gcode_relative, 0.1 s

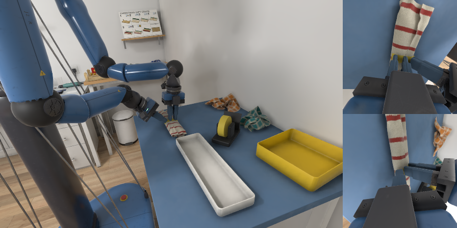R 382 28 36, 69 9 -72, 71 10 69, 0. L 425 32 37, -14 -1 -99, -99 -10 14, 15. Base. Camera 275 -688 397, 18 89 -42, 97 -24 -10

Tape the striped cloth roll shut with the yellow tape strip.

T1 G91 G1 X0.5 Y0.2 Z-0.5 A0.0 B0.0 C0.0 S0.2
T2 G91 G1 X0.0 Y0.0 Z0.0 A0.0 B0.0 C0.0 S14.5
